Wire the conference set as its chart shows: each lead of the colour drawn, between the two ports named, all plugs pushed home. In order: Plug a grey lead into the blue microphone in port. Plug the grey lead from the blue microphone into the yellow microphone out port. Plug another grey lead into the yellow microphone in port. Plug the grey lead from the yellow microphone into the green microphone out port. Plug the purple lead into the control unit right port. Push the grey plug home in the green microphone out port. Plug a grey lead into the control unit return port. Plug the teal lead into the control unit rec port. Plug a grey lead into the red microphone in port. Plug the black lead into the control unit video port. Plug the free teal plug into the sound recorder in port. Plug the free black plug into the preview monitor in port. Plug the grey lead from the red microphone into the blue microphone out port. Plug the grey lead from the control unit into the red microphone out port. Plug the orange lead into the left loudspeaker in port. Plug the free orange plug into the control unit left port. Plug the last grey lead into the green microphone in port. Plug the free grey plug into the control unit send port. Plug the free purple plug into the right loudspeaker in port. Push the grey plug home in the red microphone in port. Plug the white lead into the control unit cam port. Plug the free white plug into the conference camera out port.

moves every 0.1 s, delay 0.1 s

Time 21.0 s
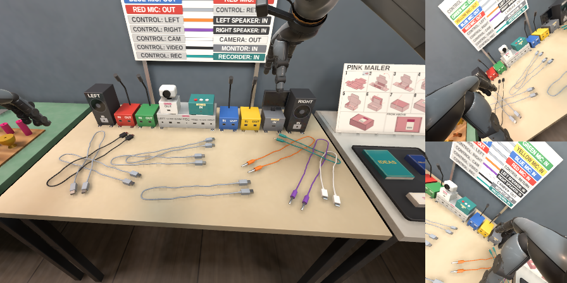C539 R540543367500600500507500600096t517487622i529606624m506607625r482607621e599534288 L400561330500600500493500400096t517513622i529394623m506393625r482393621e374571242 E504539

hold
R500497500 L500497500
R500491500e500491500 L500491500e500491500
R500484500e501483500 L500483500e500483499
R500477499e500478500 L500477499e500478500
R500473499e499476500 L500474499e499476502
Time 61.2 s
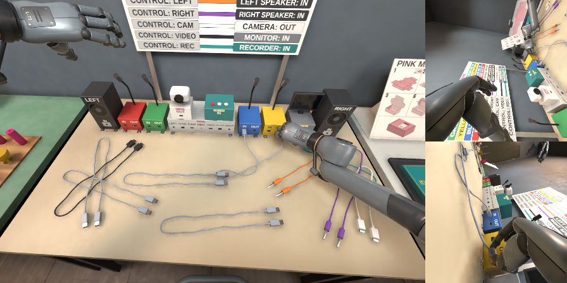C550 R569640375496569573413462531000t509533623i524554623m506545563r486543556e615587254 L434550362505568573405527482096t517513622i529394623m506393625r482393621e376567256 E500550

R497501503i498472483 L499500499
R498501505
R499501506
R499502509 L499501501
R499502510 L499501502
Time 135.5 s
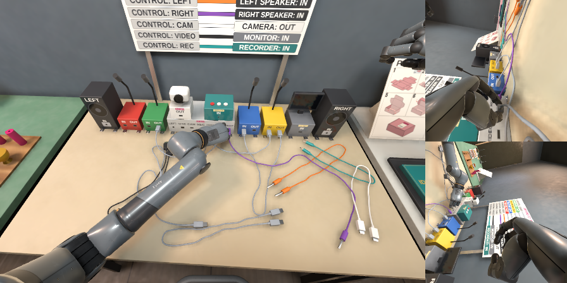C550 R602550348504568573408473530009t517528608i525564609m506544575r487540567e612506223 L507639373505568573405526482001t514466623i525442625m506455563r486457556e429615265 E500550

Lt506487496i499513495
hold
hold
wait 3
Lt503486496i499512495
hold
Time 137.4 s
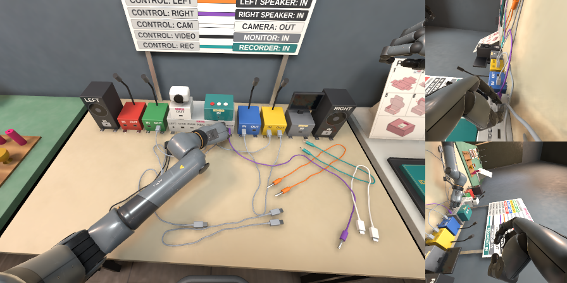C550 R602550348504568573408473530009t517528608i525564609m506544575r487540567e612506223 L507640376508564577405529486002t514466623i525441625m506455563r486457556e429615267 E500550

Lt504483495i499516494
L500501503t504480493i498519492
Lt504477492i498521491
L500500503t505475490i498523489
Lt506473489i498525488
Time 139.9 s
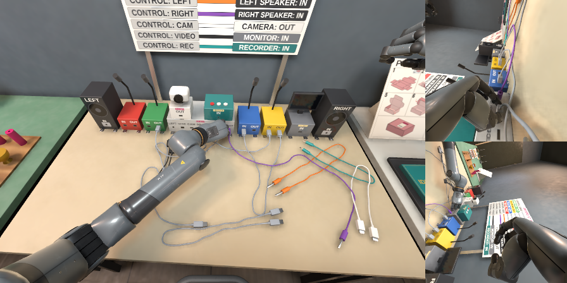C550 R602550348504568573408473530009t517528608i525564609m506544575r487540567e612506223 L508640379510564576407532485001t512467623i524445624m506455563r486457556e430614269 E500550

L499498498
hold
hold
R499513501500498500500i500501500 Lt507475491i498521490
R498528501501497500500 L500497498t502491498i499507497
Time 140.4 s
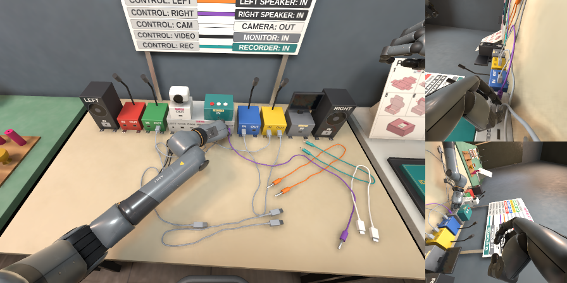C550 R602550348504568573408473530009t517528608i525564609m506544575r487540567e612506223 L508640379510564576407533485001t512467623i524444624m506455563r486457556e429614269 E500550

R498541502501496500500 L500490493t500501500i500500499
R498547502500494500500 L499482487t500501500i500499500
R498551501500494500500 L499473479t500502500i500499500e496506485
R498551501501495499500 L497470475t502506500i501494501m500501503r500501503e494506482
R498552502501495499500 L491463477t503505501i500493501m500500506r500501505
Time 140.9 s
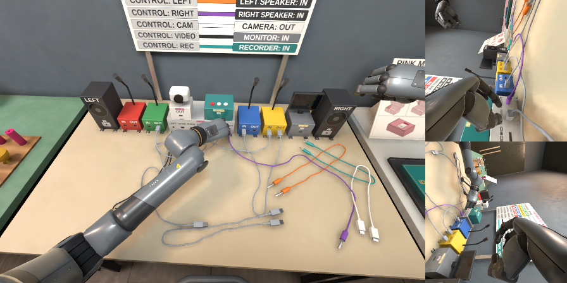C550 R600575350497568573406474521010t517528608i526565609m506544575r487540567e619515230 L508631373510563577407533486004t512469623i524442624m506455563r486457556e428615265 E500550

R498553503500494500500 L483459481t504503500m500500506r500501505
R497552504500494500500 L475458488i500497500m500500506r500501506
R497552504500494499500 L470457494499500501500t502500500i500498500m500500505r500501505
R497553503500494499500 L469456497m500501505r500501504
R497553503500493500500 L469456498
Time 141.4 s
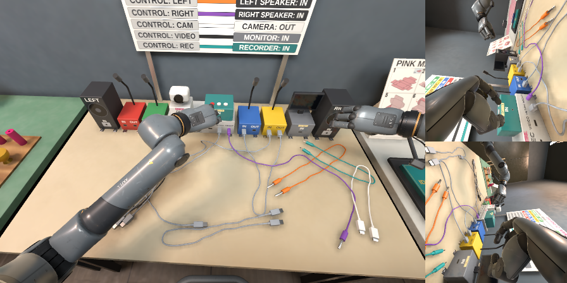C550 R599604352489568573404475509010t517528608i526565609m506544575r487540567e625531240 L496608365510564577406532486011t516473623i525435625m506456573r487459565e416612263 E500550

R497552505500492500500 L469456498r500500501e475481508
R497551506500491499500 L469456498499500501500r500500501
R495547507501489499500 L469456497
R494540508501488499500 L469457497499499500500
R493529509500487498500 L467458497499499500500
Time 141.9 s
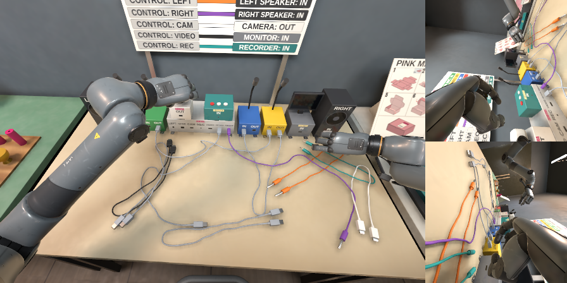C550 R596632355476567570403476491010t517528608i526565609m506544575r487540567e626553253 L479584364509564576406531485011t516473624i525435625m506457575r487460567e401601267 E500550

R493517509500487498500 L466459497499500501500
R495508506500491499500 L464460497e481477500
R498503503 L462462497e484480498
R500501500500499499500 L460465497499500500500
R500499500 L458468497499500501500
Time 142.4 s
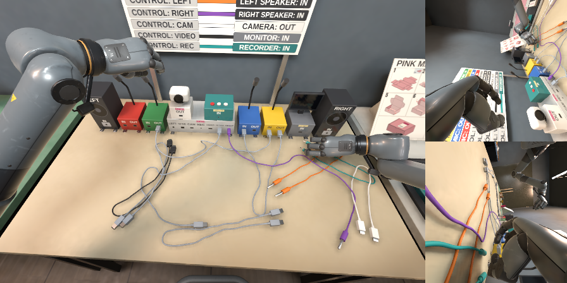C550 R593639359467568566406478475010t517528608i526565609m506544575r487540567e622564263 L459563363508565575406530484011t516473624i525435625m506457575r487460567e390588267 E500550

R500499500500500500500 L455472497
L453477497499499501500
L450484498
L449489498499500500500
L448494498
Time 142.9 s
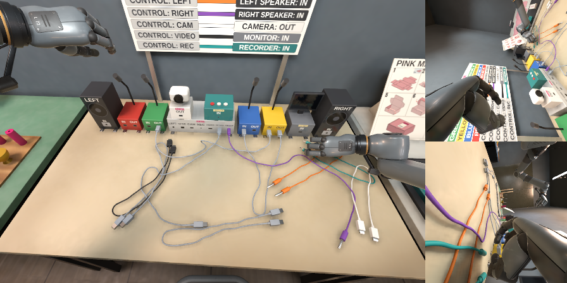C550 R593639359467568566406478475010t517528608i526565609m506544575r487540567e621564263 L433550362507566575406529483011t516473624i525435625m506457575r487460567e384581263 E500550

L449498498499500501500
L452500498
L459501498499499501500
L465500499
L473500499499500501500
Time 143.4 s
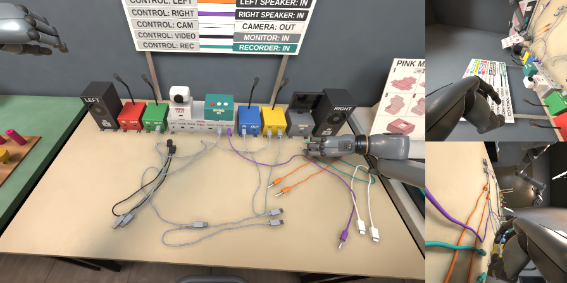C550 R593639359467568566406478475010t517528608i526565609m506544575r487540567e622564263 L408549361506567574406527482011t516473624i525435625m506457575r487460567e382580259 E500550

L484500499
hold
hold
hold
R500492497
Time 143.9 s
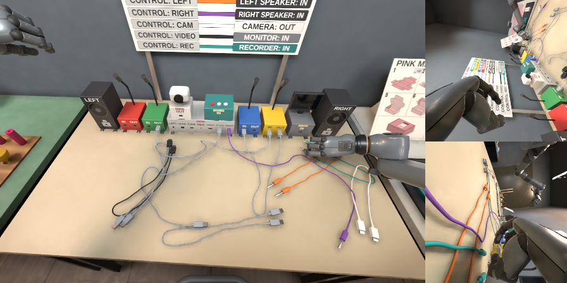C550 R593639359467568566406478475010t517528608i526565609m506544575r487540567e621564263 L402549361505568573405527482011t516473624i525435625m506457575r487460567e381579259 E500550

R499484494
R499477490
R499472487
R500470486 L500499500
R499471487500499500500
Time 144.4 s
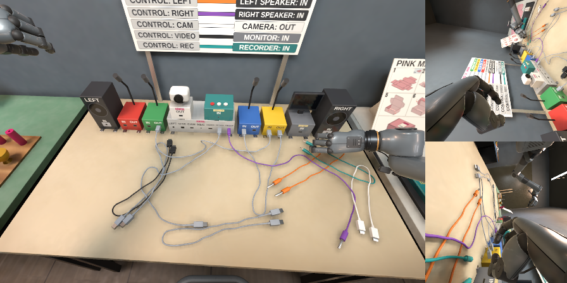C550 R593628354467568566406478475010t517528608i526565609m506544575r487540567e625556257 L402549361505568573405527482011t516473624i525435625m506457575r487460567e381579259 E500550

R499474489
R499478491
R500488495
hold
hold
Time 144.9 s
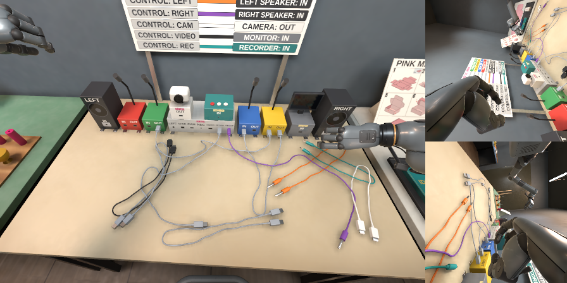C550 R593617349467568566406478475010t517528608i526565609m506544575r487540567e627546251 L402549361505568573405527482011t516473624i525435625m506457575r487460567e381579259 E500550

R500500500
hold
hold
R498500501500499500500
R494499503501497500500
R488497506502495500500
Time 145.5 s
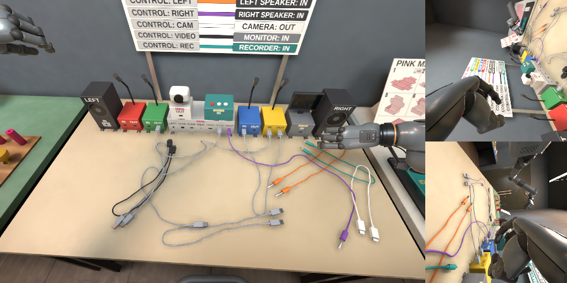C550 R592617349466568565406478474010t517528608i526565609m506544575r487540567e626546251 L402549361505568573405527482011t516473624i525435625m506457575r487460567e381579259 E500550

R481494508503493500500
R476493510505491500500e498514510 Le500500500
R474491511506489499500e497522511
R474491512506489499500e495524511
R475490513507490499500e494526512
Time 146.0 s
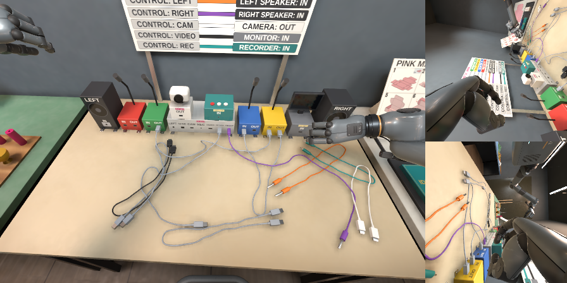C550 R581614354457563564411481459010t517528608i526565609m506544575r487540567e625553256 L402549361505568573405527482011t516473624i525435625m506457575r487460567e381579259 E500550

R477490513508491499500e493528511
R481491514508492499500e490534511
R488492514507494498500e488535509
R496497513506498498500e487535507
R503500513505501499500e485535504
